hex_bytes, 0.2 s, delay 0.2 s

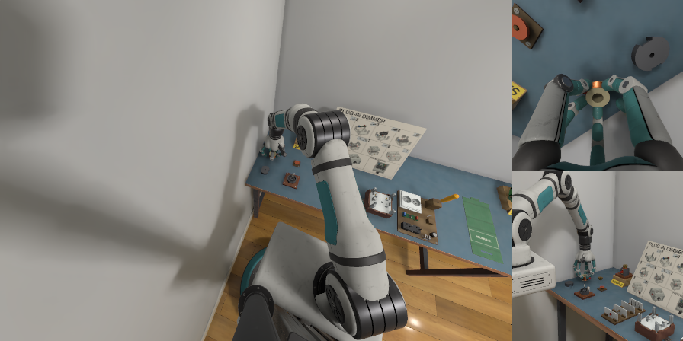R 94 849 588, 0 100 0, -87 1 49, 45, tips 0 -27 147, 24 -8 148, 24 33 147, -14 19 147, -23 -8 147. Base. Camera 1738, 0 87 49, 100 0 0

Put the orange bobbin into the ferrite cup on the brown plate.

8187E37148087FB8E6CED800800800800800800800800800800800800800800800800800800
